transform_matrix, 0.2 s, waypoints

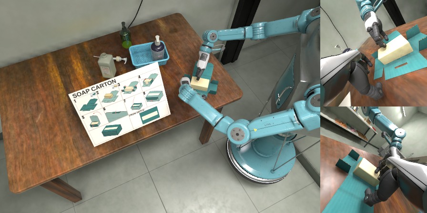R 543 -53 37, 3 20 -98, 9 97 20, 37, tips 15 11 113, 15 82 113, 6 44 74. L 601 57 25, 7 -20 -98, -38 90 -21, 37, tips 15 -11 113, 15 -83 114, 6 -43 74. Base. Camera 483 803 1083, 17 -49 -86, -95 -32 -1
right matrix: -0.995 0.092 0.026 0.543 0.096 0.974 0.203 -0.053 -0.007 0.205 -0.979 0.037; gripper: 0.037; thumb: 0.015 0.011 0.113; index: 0.015 0.082 0.113; middle: 0.006 0.044 0.074
left matrix: -0.923 -0.377 0.073 0.601 -0.384 0.902 -0.197 0.057 0.008 -0.210 -0.978 0.025; gripper: 0.037; thumb: 0.015 -0.011 0.113; index: 0.015 -0.083 0.114; middle: 0.006 -0.043 0.074
base: 0.000 0.000 0.000

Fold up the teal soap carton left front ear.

right matrix: -0.996 0.093 0.017 0.541 0.094 0.980 0.174 -0.055 0.000 0.175 -0.985 0.025; index: 0.015 0.082 0.116
left matrix: -0.911 -0.403 0.088 0.622 -0.412 0.891 -0.191 0.038 -0.001 -0.210 -0.978 0.013; thumb: 0.015 -0.012 0.112; middle: 0.006 -0.043 0.075
